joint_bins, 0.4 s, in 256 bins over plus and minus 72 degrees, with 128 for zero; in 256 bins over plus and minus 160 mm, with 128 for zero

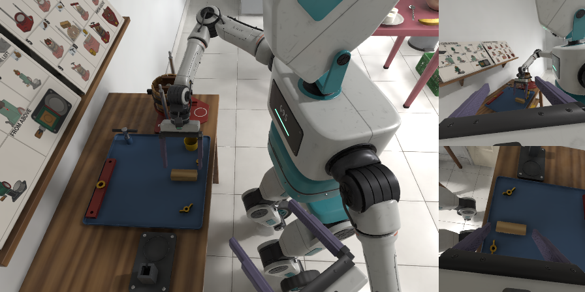R joints 100 55 -120 116 -85 44 -20, 428 -147 70, 12 42 -90, 96 -28 0, 116. L joints -4 45 58 124 -42 89 -32, 290 280 416, 35 -93 -7, -94 -35 -3, 128. Torso joints 305. Base. Camera 410 475 918, -12 -62 -78, -98 22 -2

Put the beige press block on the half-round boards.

121 123 127 124 122 122 131 232 128 128 128 128 128 128 128 255 128 128 128 128
